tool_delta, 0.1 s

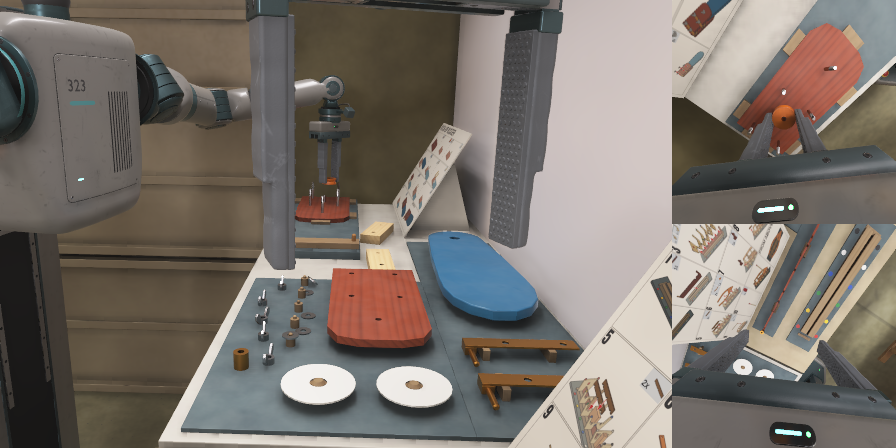R 38 77 292, 0 100 0, -94 0 -33, 128. L -17 260 1600, -1 100 -1, -67 -1 -74, 41. Base. Camera 360, 0 24 97, 100 -2 0

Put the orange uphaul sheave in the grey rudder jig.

R500500500500500500500 L490487497501499500490 B500500500
